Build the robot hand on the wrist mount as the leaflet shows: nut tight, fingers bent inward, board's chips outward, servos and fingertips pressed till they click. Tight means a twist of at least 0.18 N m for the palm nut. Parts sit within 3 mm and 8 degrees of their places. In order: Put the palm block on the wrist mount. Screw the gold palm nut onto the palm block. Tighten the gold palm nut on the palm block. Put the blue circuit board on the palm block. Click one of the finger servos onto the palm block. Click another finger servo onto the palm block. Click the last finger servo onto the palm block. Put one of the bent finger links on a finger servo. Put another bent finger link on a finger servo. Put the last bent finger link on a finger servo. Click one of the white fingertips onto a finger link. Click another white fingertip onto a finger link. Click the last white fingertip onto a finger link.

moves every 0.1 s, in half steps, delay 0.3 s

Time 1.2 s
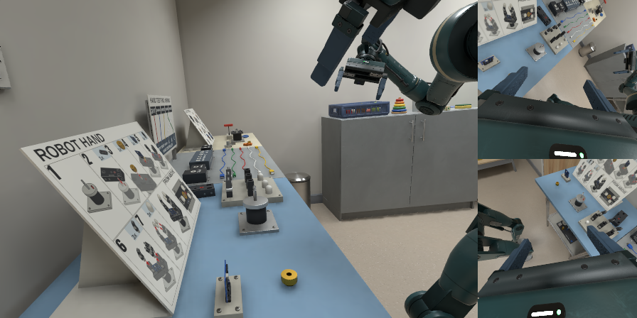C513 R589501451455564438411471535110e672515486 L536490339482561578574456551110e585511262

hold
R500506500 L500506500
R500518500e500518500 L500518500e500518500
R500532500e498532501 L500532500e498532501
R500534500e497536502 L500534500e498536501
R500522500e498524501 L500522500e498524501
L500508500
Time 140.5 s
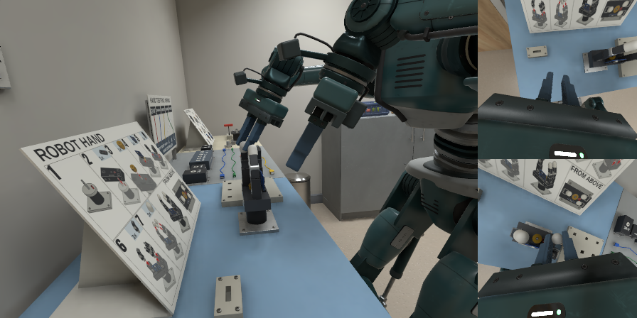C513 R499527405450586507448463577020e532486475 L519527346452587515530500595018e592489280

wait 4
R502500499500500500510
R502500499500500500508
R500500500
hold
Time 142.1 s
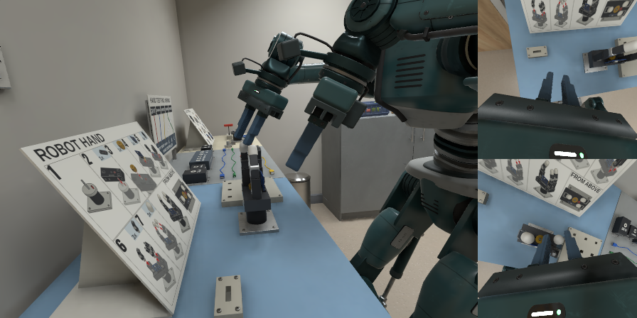C513 R500520402450587506448464577028e532482473 L519527346452587515530500595018e592489280

R519528585487498499500
R521540591484500499500
R521548594484500499500
R519552592486498498500
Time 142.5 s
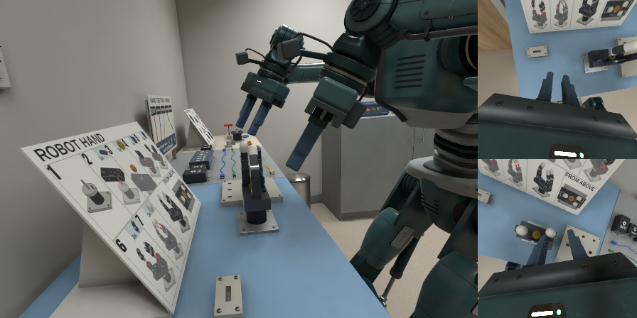C513 R503519412450587500447470579040e534485489 L519527346452587515530500595018e592489280

R518556590486498498500
R518556590486498501500
R520558589486498501500e596518599
R519558588486500498500
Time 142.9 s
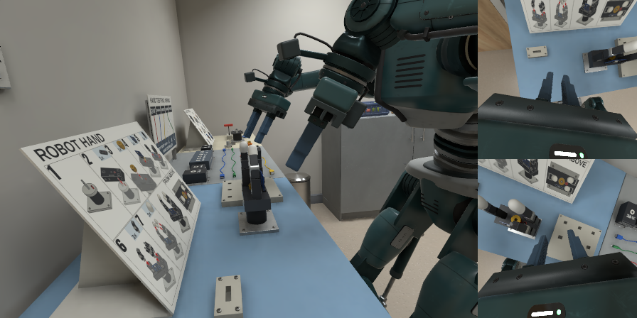C513 R506528430450586491446478582040e543491508 L519527346452586515530500595018e592489280

R518560586486500498500
R515564585484498499500
R514562581484498499500
R513558572487500499500
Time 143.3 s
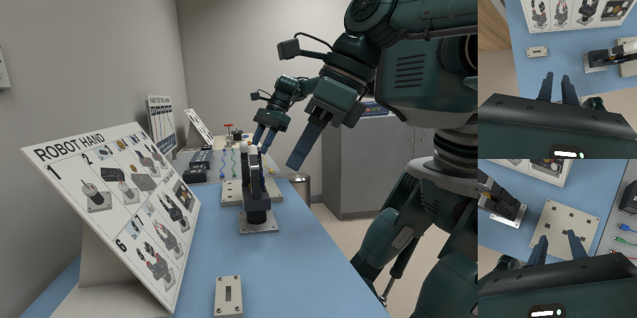C513 R511542451451585480446488583040e569496534 L519527346452586515530500595018e592489280

R510550555490500500500
R505536534493498500500
R500522517
R499508506499500498500
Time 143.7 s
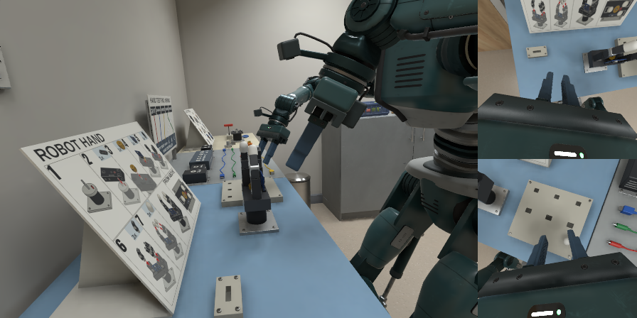C513 R513555468451582471445497583040e586494542 L519527346452587515530500595018e592489280

R500502500
hold
hold
R496510498
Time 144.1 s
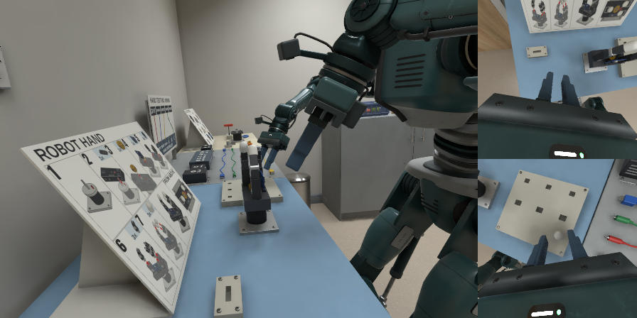C513 R514559471452582468444499583040e588494543 L519527346452587515530500595018e592489280

R495520496
R495524496
R495522496
R495522496
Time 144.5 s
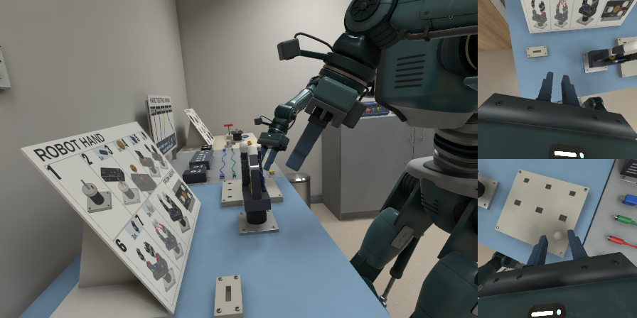C513 R513561471452582468444499583040e587495542 L519527346452587515530500595018e592489280

R495520496
R495516496
R496512498
R499508498
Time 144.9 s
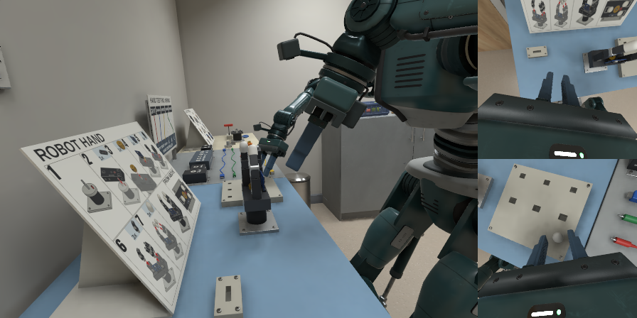C513 R512566470452582468444499583040e585498541 L519527346452587515530500595018e592489280

hold
hold
R500500500500500500460
hold
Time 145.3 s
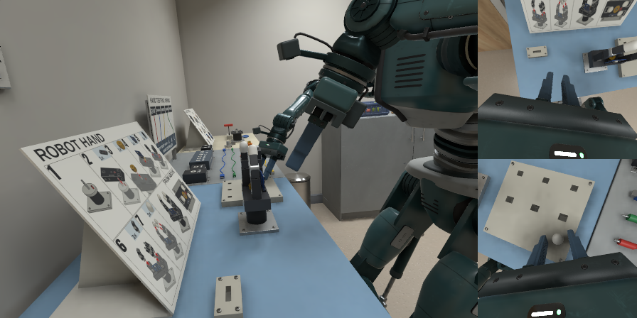C513 R511568470452582468444499583040e584499541 L519527346452587515530500595018e592489280

hold
hold
hold
hold
hold
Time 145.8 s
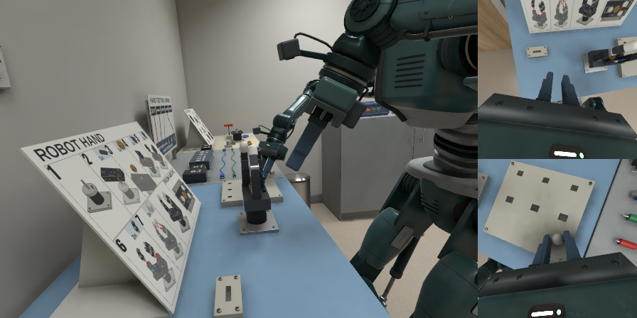C513 R511568470452582468444499583021e584499541 L519527346452587515530500595018e592489280

hold
R500488500
R499472498503500500500
R497448490506502501500
R496430478511502502500e479484495
R497422458514500499500
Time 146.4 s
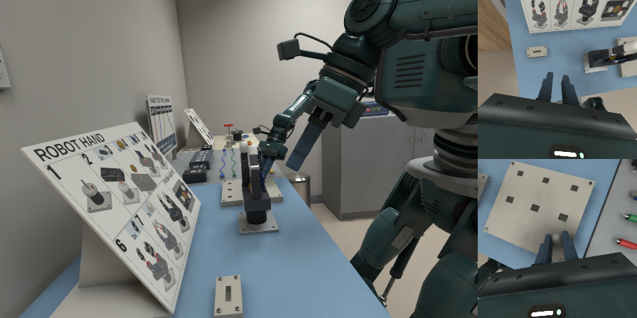C513 R511567470452582468444499583020e584498541 L519527346452587515530500595018e592489280

R496420439514500499500
R495424427516502501500
R494430420516502501500
R494438416516502501500e396490427
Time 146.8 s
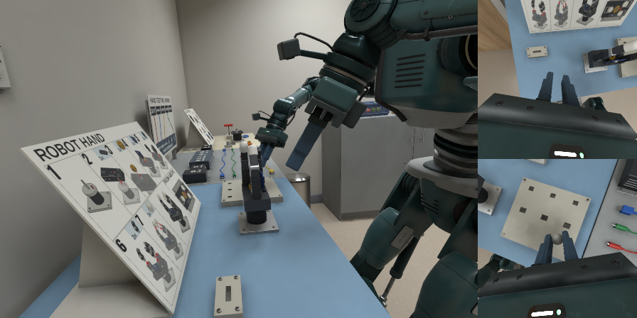C513 R511553465451583475445493583020e580496540 L519527346452586515530500595018e592489280

R494444413516502501500
R493448409516502501500
R494450406516500501500
R495454405516500501500
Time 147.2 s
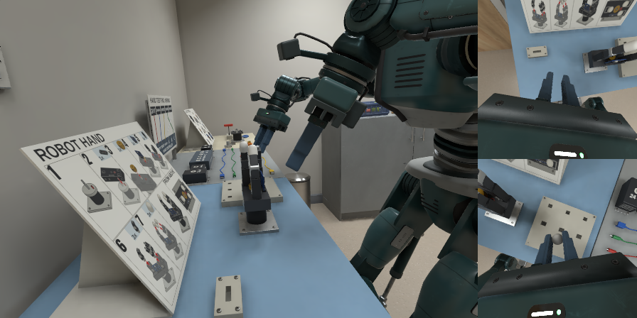C513 R510538448451586485446484582020e560495527 L519527346452587515530500595018e592489280

R494458403514502502500
R495464400513502501500e450462376
R494472403513500501500e466460377
R496486416513500501500e480456396
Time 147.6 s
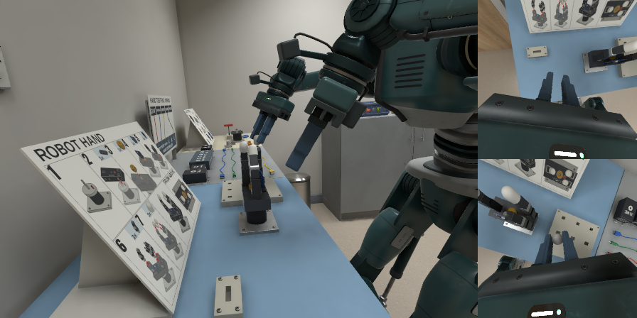C513 R509527427450587495447474580020e540490504 L519527346452587515530500595018e592489280

R498498435510500500500e490466421
R496508464506500501500e496486454
R496516488503500500500e499500481
R500514500
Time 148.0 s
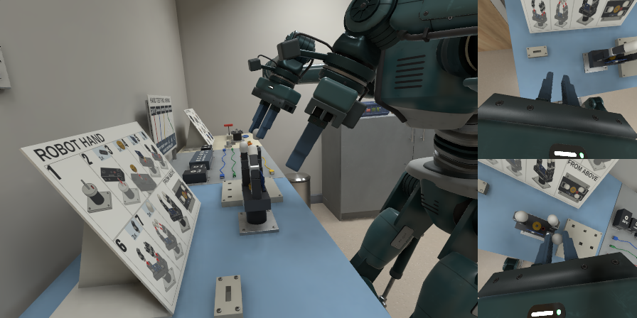C513 R508521405450586506448464578020e532480475 L519527346452587515530500595018e592489280

hold
R500500500
hold
hold
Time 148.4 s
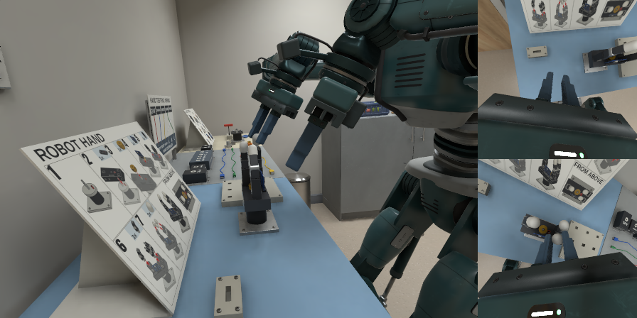C513 R507523403450586508448463577020e532480473 L519527346452587515530500595018e592489280

hold
R500502503
R500506503
R499510506
R500512507
R500512507
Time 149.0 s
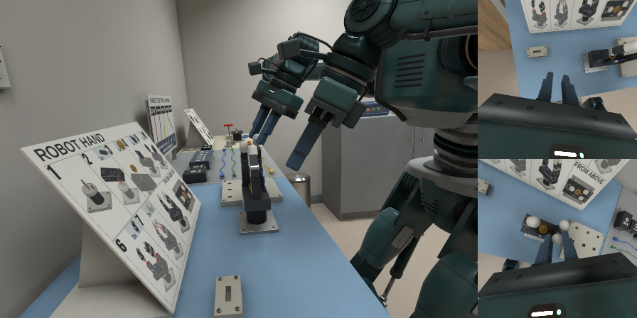C513 R507523403450586508448463577020e532481473 L519527346452587515530500595018e592488280

R501510504
hold
hold
hold
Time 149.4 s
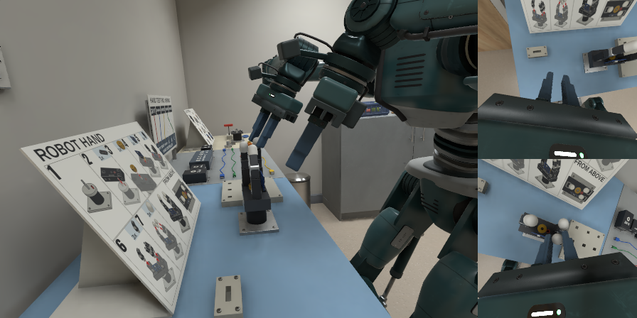C513 R507526404450586508448463577020e532482474 L519527346452587515530500595018e592488280

R501512504
R500518507
R500524510
R500526510
hold
